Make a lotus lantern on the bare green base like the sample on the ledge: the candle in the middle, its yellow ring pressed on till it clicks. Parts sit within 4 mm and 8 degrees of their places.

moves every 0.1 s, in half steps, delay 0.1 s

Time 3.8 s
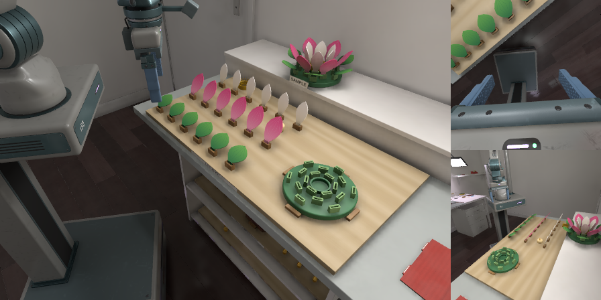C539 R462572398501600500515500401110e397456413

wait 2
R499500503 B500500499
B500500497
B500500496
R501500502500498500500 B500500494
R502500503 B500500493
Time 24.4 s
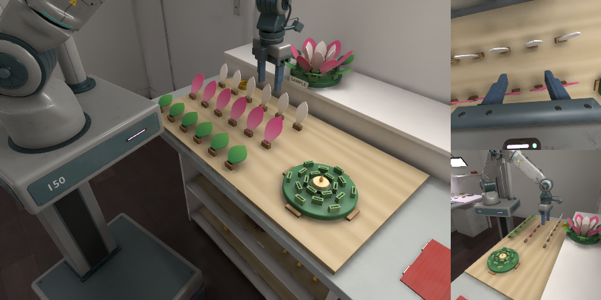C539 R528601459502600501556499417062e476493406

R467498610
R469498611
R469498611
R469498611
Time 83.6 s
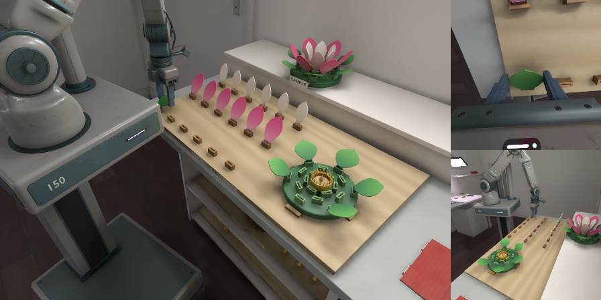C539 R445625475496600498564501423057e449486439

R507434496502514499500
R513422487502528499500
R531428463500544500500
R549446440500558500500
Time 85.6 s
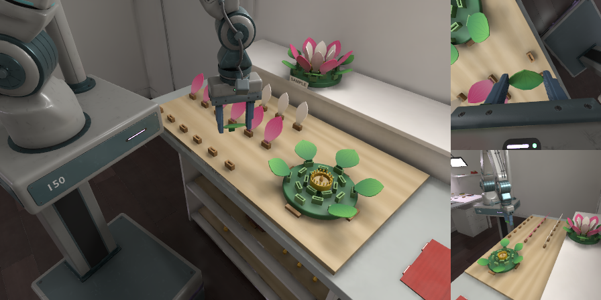C539 R507601396500600500401500490057e456471391

R571494404497568499500
R571494404497568499500
R570494406497568499500
R569496408497568499500
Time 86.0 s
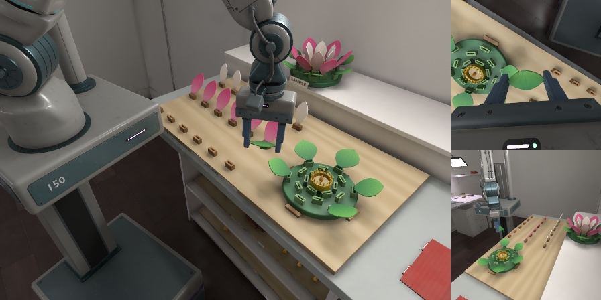C539 R521600376499600499408500539057e463476387

R564514415497566499500
R553536427497560499500
R534554454497544499500
R516560477499528498500
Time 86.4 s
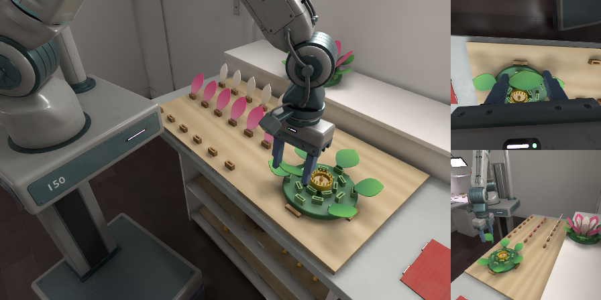C539 R532606361498600498431500573057e474486384

R505548492499514498500
R501532497
R500514500
hold
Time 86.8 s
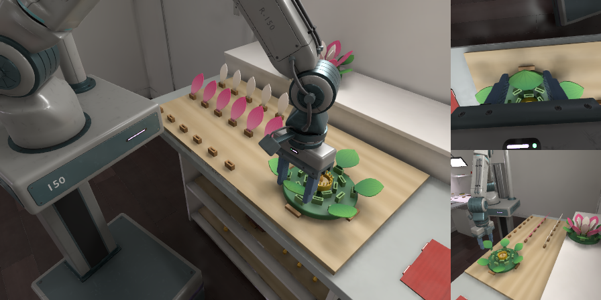C539 R533613360498600498436500577057e477491384

hold
R500506500498500501500
R501514502
R501520502
R501520502
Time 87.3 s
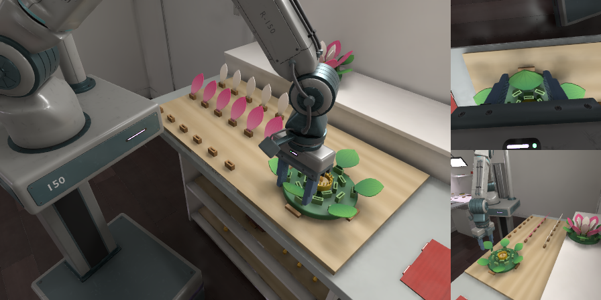C539 R533615360498600497436501577057e479492384

R500524500
R501524502
R500516500
hold
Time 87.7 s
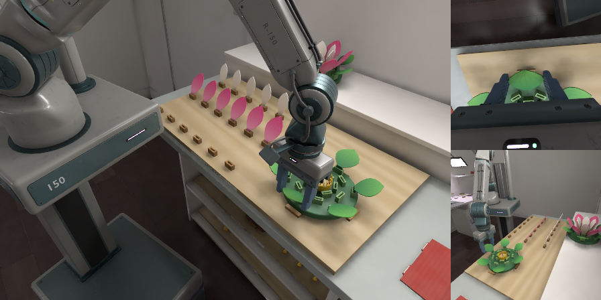C539 R533620360498600497436501577057e481495384

hold
R500502500500500500510
R500502500500500500508
R500498500
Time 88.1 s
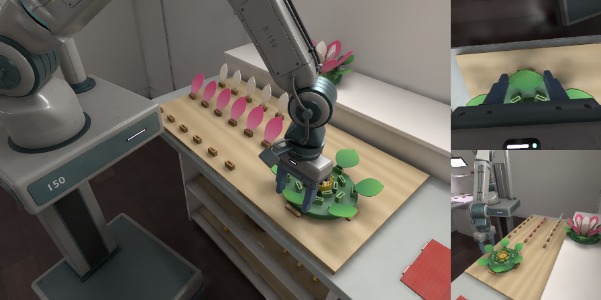C539 R533620360498600497436501577066e481496384

R500480500
R499462503500498500500
R501450504500486500500
R500448512500472500500
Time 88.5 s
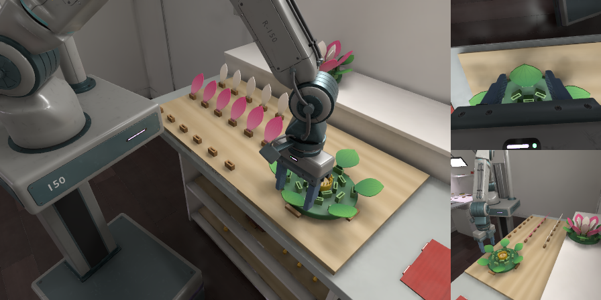C539 R533615361498600497435501576065e478492385

R501456523501454502500
R500466536503440501496e477472491
R500478543503432501500e481476489
R499484546502432499500
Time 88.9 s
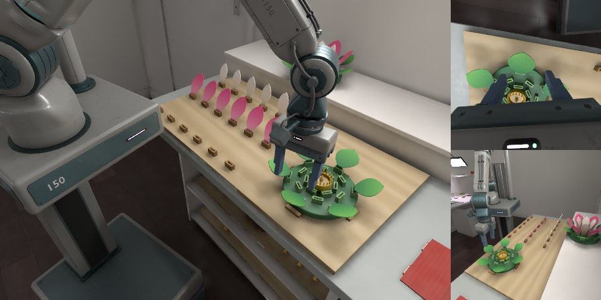C539 R534607366499600498413500549061e473486384

R498490549503432501500
R498494552503432501500
R497498550503432501500
R498500552503432501500
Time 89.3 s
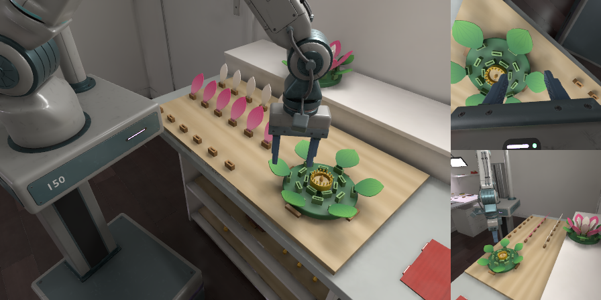C539 R533605376501600499400501502061e471483383

R498500552501432502500
R498500552501430502500
R497502550501430502500
R497502550504432502500
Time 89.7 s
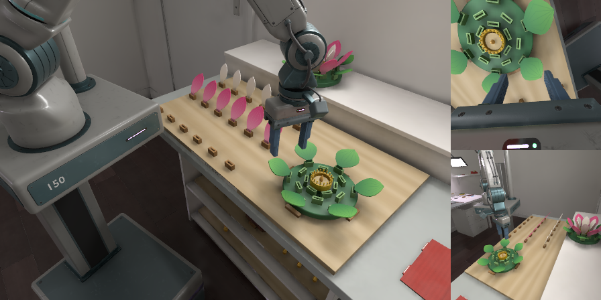C539 R533605387501600500412500453061e471483383

R497502550502432503500
R498502552501432502500
R498502552501432502500
R497502550502432503500
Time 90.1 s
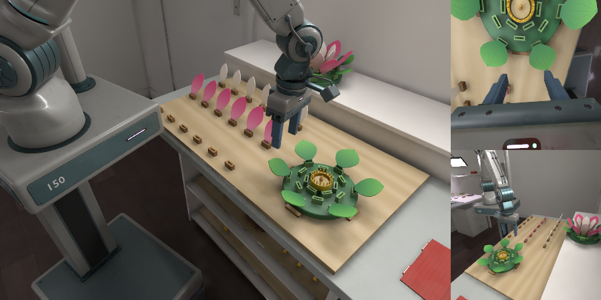C539 R532605396499600500439500421061e472484383

R497502547502432503500
R497502550501432502500
R498502552501432502500
R498502552499432503500
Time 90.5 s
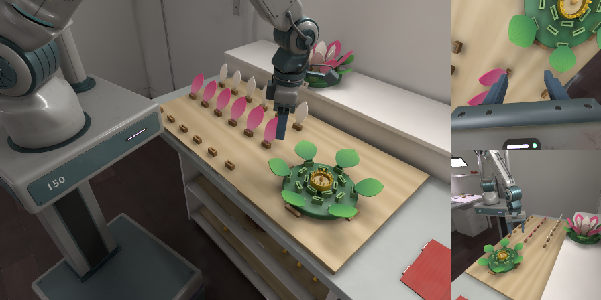C539 R532606407498600501484500401061e474486384

R497502550499432503500
R497504550499432503500
R497504550499432503500
R497508547499434503500e515520505
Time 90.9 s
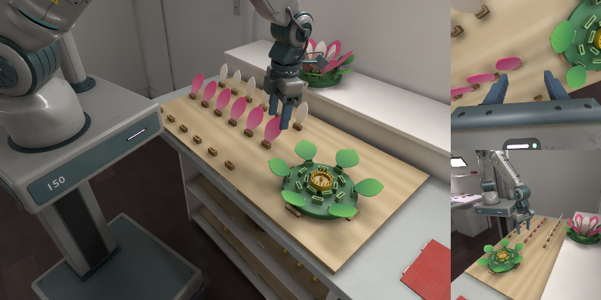C539 R531606418496600498538500408061e477490386

R496514538501452502500
R497520525500474500500
R499514513500490500500
R499506506
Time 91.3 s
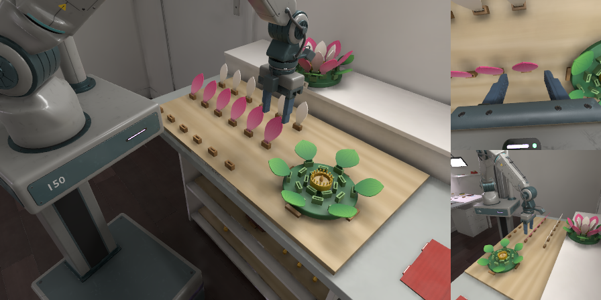C539 R530609425496600497563500423061e479493387

hold
hold
hold
R501514497
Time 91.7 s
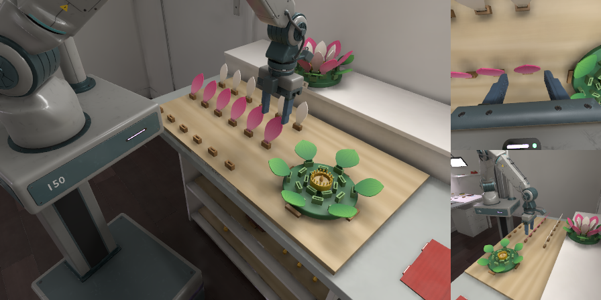C539 R530610426496600497564500423061e479493388

R502528496502500499500
R502538496
R501538497
R499530498
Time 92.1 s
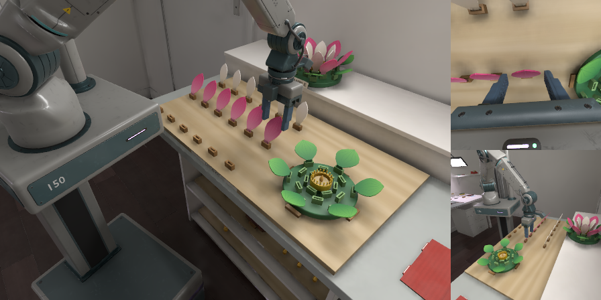C539 R531616425496600498564501423061e481496388

R499522498
R499510498
hold
hold
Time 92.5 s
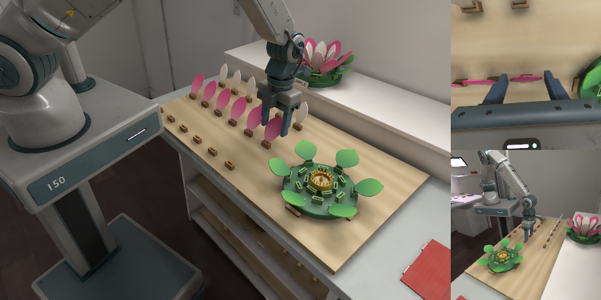C539 R530619425497600498564501423061e483499388

R500500500500500500497
hold
hold
R500500500500500500497
hold
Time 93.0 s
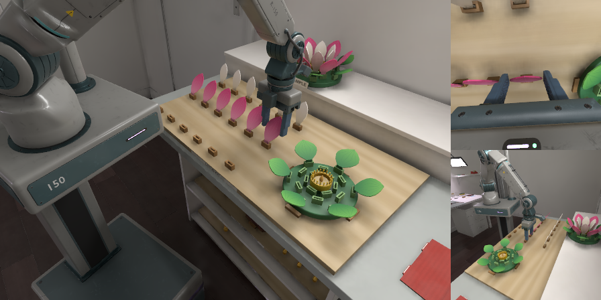C539 R531619425497600498564501423055e483499389

R500500500500500500497
hold
R500500500500500500497
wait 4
R500482500
